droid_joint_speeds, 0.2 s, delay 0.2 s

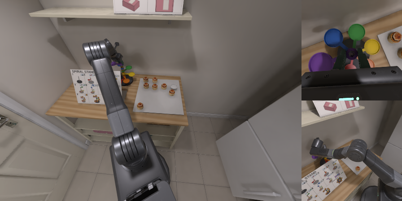R joints 0 63 39 -25 58 -125, 849 -137 1068, 35 -36 -87, -71 -70 0, 28. Torso joints 541. Base. Head -24 50. Camera -96 -32 1578, 58 -26 -77, -41 -91 0

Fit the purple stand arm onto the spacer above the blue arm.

[0.00, 0.02, 0.04, -0.02, -0.06, 0.03, 0.61, 0.000, 0.000, 0.000, 0.00, 0.00, 0.00]
